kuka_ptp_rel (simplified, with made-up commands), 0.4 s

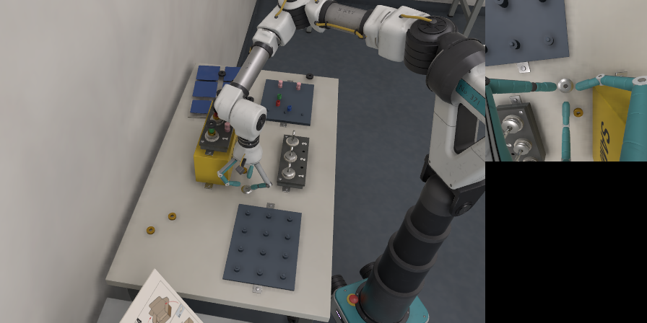R joints 76 68 -105 103 -102 65 -75, 418 -328 11, 0 0 -100, 40 -92 0, 39, tips 0 -26 167, 23 12 167, -22 13 168. Torso joints 480. Base. Camera 743 461 1063, -25 -63 -74, -94 35 2

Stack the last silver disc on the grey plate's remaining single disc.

PTP_REL {A1 -2.29, A2 -1.52, A3 -0.42, A4 -2.19, A5 -0.99, A6 -2.44, A7 0.07}
GRIP(38.7)
